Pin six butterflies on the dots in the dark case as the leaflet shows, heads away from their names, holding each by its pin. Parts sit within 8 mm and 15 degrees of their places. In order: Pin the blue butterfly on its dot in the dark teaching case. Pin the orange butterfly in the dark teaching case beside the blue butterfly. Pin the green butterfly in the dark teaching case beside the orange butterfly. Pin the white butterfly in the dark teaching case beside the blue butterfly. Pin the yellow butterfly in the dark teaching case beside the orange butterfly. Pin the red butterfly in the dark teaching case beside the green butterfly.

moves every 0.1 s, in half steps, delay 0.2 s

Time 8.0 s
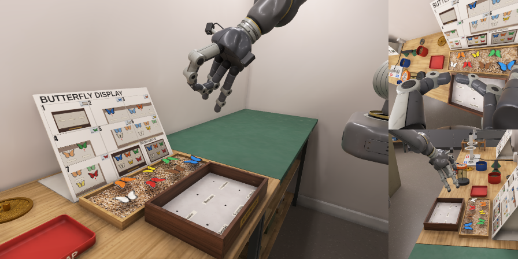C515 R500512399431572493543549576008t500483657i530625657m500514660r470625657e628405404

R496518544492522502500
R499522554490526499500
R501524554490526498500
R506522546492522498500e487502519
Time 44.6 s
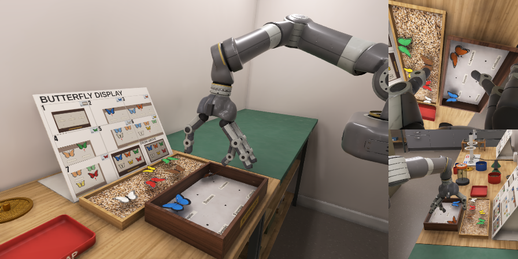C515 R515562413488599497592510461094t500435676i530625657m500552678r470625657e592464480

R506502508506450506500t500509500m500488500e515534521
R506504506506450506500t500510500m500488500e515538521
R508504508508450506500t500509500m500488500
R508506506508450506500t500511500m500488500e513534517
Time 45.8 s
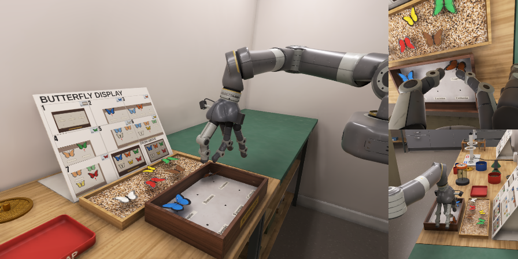C515 R518565418478597494568519570022t500470676i530625657m500515678r470625657e601488492

R502506502506476502500t500502499i500498502m500494498r500498502
R502504502504484502500t500503500i500501500m500499500r500501500
R502502502502490502500t500504499i500499501m500497499r500500501
Rt500508498i500496503m500492497r500495505
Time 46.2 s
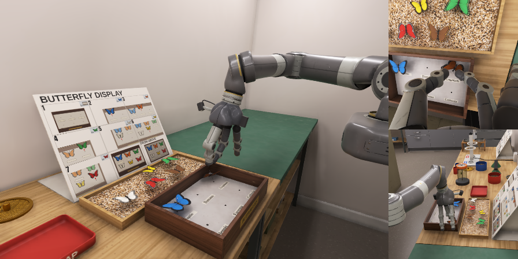C515 R519567419477597494550517585011t500478676i530624657m500512677r470624657e603494494

Rt500502500i500499500m500502501r500499500
Rt500501500m500499500
Rt500500501i500506495m500507502r500505496
Rt500502501m500502501r500505496
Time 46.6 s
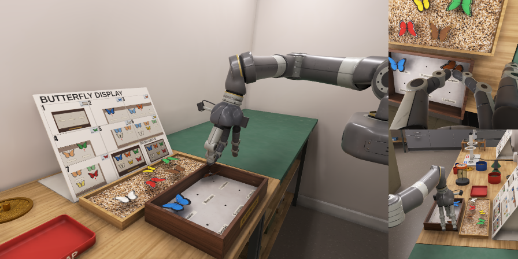C515 R519567419476597494547517586003t500483675i530618663m500509676r470620661e604495494

R498504500502502498500t500501500m500499500r500504496
R496508502506504494500t500504498i500500499m500491497r500500499
R492512502510508493500t500501500i500501499m500498500r500501499
R490516501514510491500t500505498i500499501m500494497r500498502e451472476
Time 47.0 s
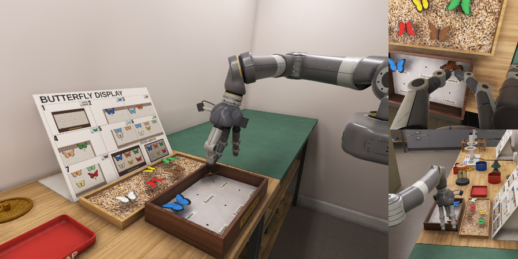C515 R519568419477597495549516586005t500484676i530624658m500512677r470623658e604494494

R490518501517510489500t500500501i500502498m500502501r500502499
R492518502517510489500i500501499m500504502r500501499
R494514502512508493500m500505502
R496508502508506496500i500504496
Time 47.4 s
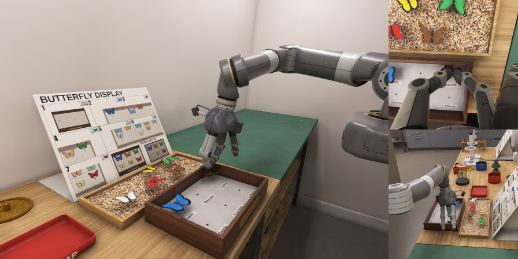C515 R517572420485599507555502583000t500486675i530623659m500508676r470623658e594488489

R498506502
hold
R500502500i500503497
hold
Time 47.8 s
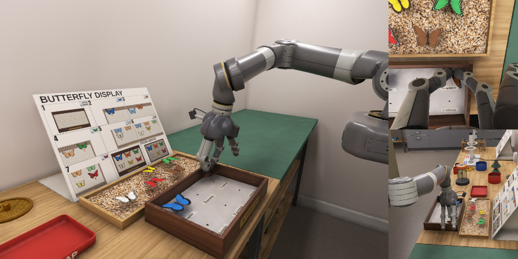C515 R516574420488598513558497581004t500485676i530622660m500512678r470624657e588484484

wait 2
R500502500t500504500m500495500
R500504500
R500506500t500505500
R502508500t500501500m500499500
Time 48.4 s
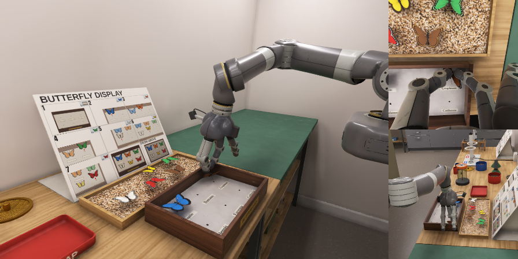C515 R516574420488598513558497581003t500485676i530621660m500512678r470624657e588484484

R502506500t500504499i500503497m500494498r500498502
R500504502i500498501r500493506
R500504502t500506497i500498502m500489495
Rt500510496i500496503m500485493r500492506
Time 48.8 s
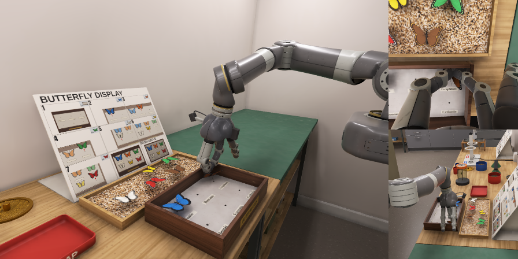C515 R516575420488598513558497581000t500488676i530621661m500508678r470624657e587485484

Rt500511495i500496503m500483492r500492506
R500500498i500495504r500492506
Ri500496503r500492505
Rr500492505
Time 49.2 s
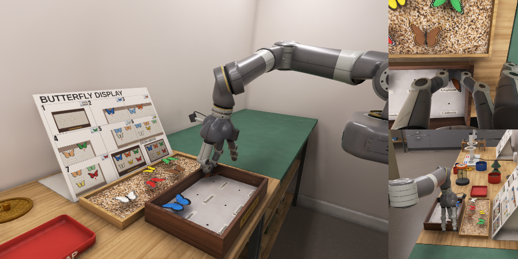C515 R516576420488598513558497581000t500490675i530613667m500507678r470616664e588485485

Rt500508496i500496503m500487493r500492505
R500498500t500502499i500495503m500496498r500492505
R500496498t500501499i500500499m500497498r500492504
R502494494t500500499i500505496m500497499r500499500e498500498
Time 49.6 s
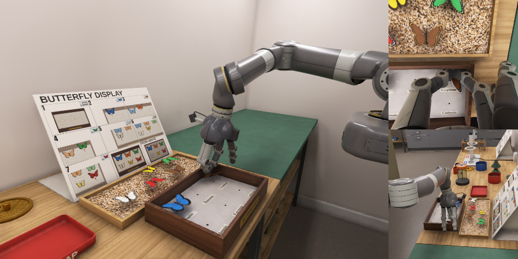C515 R516576420488598513558497581000t500490675i530609670m500507678r470606671e587485484

R504494492i500504497r500505497e496498496
R504494492i500500499r500508496e498496498
R504492492t500505498i500499500m500492496r500507496e496494496
R506492490t500510496i500496502m500486493r500501500e496492496
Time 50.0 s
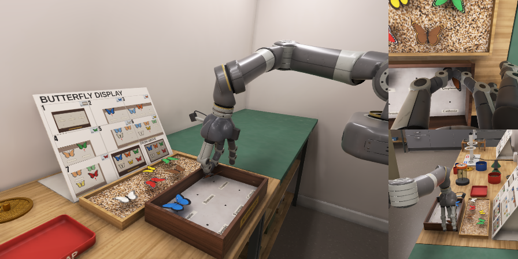C515 R517575419488598513558497581000t500489675i530610668m500507677r470602673e587485484

R509494488t500511495i500493504m500484492r500495502e496494496
R509496486t500511496r500493504
R507496488i500492504r500494503
R507496488i500493504r500493503
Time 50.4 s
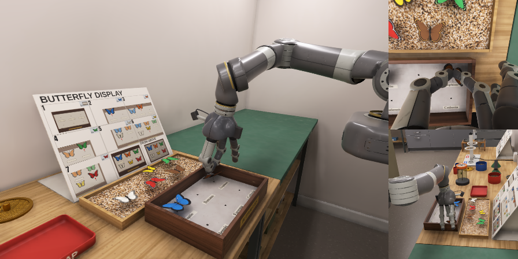C515 R518573417488598513558497581000t500489675i530606670m500506677r470606671e587483484

R506498490t500505498i500491504m500492496r500491504
R506498492t500501499i500494503m500498499r500493503
R504498492t500500499i500504498r500503499
R502492496i500510495r500510495
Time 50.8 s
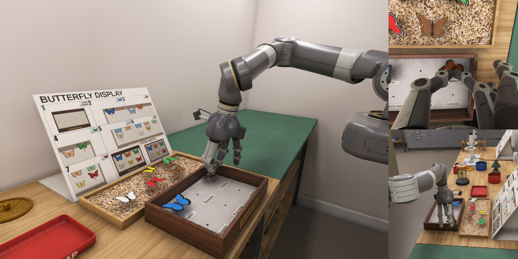C515 R520573415488598513558497581000t500489675i530597675m500507678r470597675e586482483

R500486498i500512494r500512494
R500478500i500510495m500497499r500510495e504490500
R502474498i500507496r500507496e506486500
R510478495496500496500e506488500
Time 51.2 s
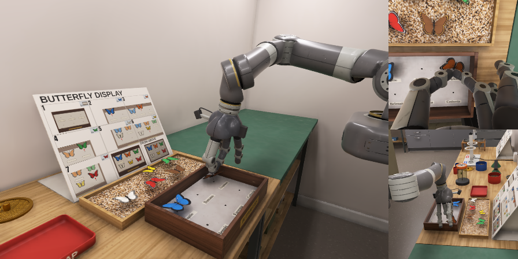C515 R520571414488598513558497581000t500488675i530602672m500508678r470602672e586480482

R519482487494500494500e508490502
R521482481492500494500i500501499r500501499e508494504
R523484479490500494500i500501499r500501499e510494504
R521486483492500494500e510496506
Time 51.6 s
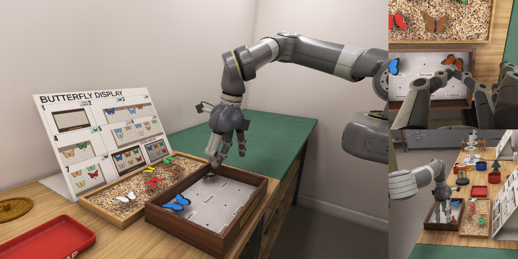C515 R522566412490599510558497581000t500488675i530609669m500508678r470609669e587478482

R517488487494500496500
R510494493
R504498498498500498500
hold
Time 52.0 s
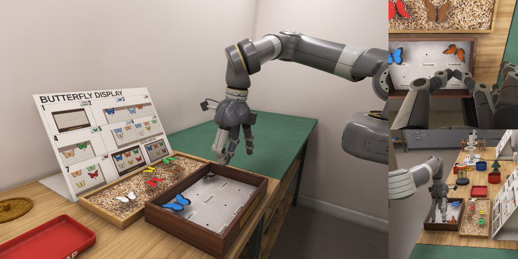C515 R527563408494600505558500581000t500488675i530610668m500508678r470610668e589477483

hold
R492506508502502502500
R481510519504506502500
R470516531508510504500e494504498
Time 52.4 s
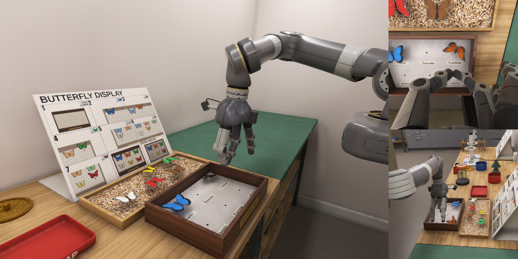C515 R527563408494600504558500581000t500488675i530610668m500508678r470610668e589477483

R464520538510512506500t500502500e492508498
R462520540510512506500e492506498
R466520534508510506500e490508496
R479524521506506504500e492512498
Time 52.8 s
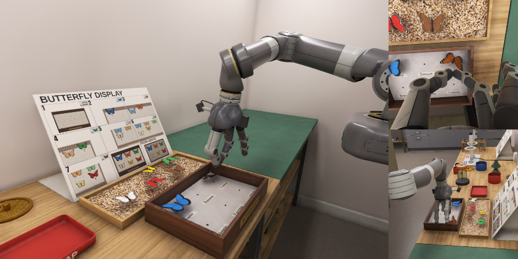C515 R521566414492599509564498577000t500488675i530610668m500508678r470610668e588478483

R492528510504504502500t500502499e492516500
R498526504
R500524500
R500518500
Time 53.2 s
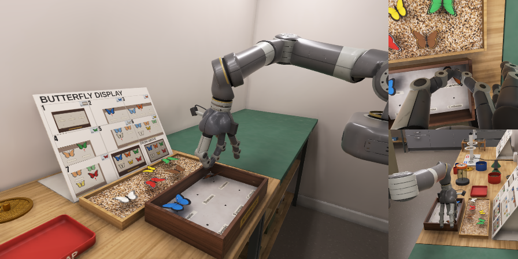C515 R516572419490598514568496573000t500488675i530610668m500508678r470610668e586480482

R500512500
R502508498
R502504496500502498500
R504500494500504496500
